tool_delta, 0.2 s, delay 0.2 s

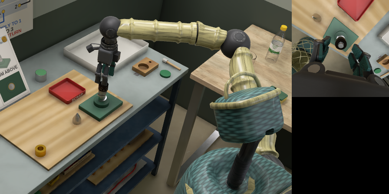R 2 1092 1456, 0 100 0, 30 0 96, 64. Camera 1276, 10 63 77, 99 -16 0

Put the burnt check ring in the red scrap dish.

R500500503500500500500
